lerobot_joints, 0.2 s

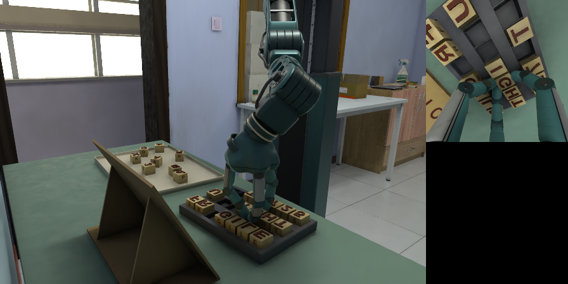R joints -38 46 37 -38 -92 -76, 517 265 41, -2 1 -100, -43 90 2, 21, tips 0 -9 152, 32 19 153, -8 5 153. Torso joints 701. Base. Camera 960 600 332, -69 -68 -27, -70 71 1
{"j1.pos": -38.4, "j2.pos": 45.5, "j3.pos": 37.1, "j4.pos": -37.6, "j5.pos": -92.5, "j6.pos": -75.9, "grip.pos": 14, "thumb_x.pos": 0.0, "thumb_y.pos": -9.5, "thumb_z.pos": 151.8, "index_x.pos": 32.4, "index_y.pos": 18.7, "index_z.pos": 153.0, "middle_x.pos": -8.3, "middle_y.pos": 4.8, "middle_z.pos": 152.5, "t1.pos": 700.7, "forward.pos": 0.0, "left.pos": 0.0, "turn_left.pos": 0.0}

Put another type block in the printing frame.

{"j1.pos": -38.4, "j2.pos": 45.5, "j3.pos": 37.1, "j4.pos": -37.6, "j5.pos": -92.5, "j6.pos": -75.9, "grip.pos": 20, "thumb_x.pos": 0.0, "thumb_y.pos": -16.0, "thumb_z.pos": 151.8, "index_x.pos": 37.8, "index_y.pos": 21.7, "index_z.pos": 153.0, "middle_x.pos": -14.3, "middle_y.pos": 8.8, "middle_z.pos": 152.5, "t1.pos": 700.7, "forward.pos": 0.1, "left.pos": 0.0, "turn_left.pos": 0.0}
